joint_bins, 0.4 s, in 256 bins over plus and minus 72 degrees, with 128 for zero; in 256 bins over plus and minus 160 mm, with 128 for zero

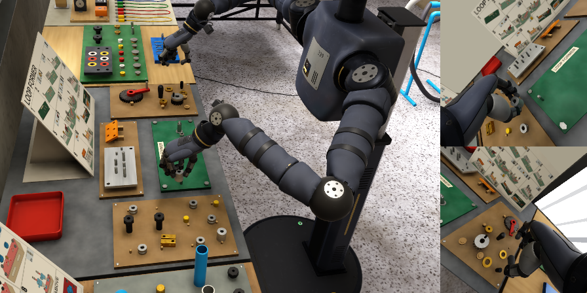R joints 73 88 -81 121 66 -51 32, 472 -367 113, 0 0 -100, 99 16 0, 25, tips 16 19 107, 16 75 108, 6 44 74, -10 40 67, -21 39 59. L joints 55 51 -60 116 47 -73 44, 534 182 87, 0 0 -100, -96 26 0, 17, tips 15 -30 124, 24 -62 125, 6 -62 125, -9 -40 59, -21 -39 53. Torso joints 708. Base. Camera 685 1109 890, -21 -77 -60, -97 21 8

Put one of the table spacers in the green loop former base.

128 128 128 128 128 128 128 67 128 128 128 128 128 128 128 128 128 128 128 128 128 128 128 129 108 122 137 114 108 147 4 128 126 127 128 129 128 128 129 128 128 127 127 128 127 127 128 128 128 128
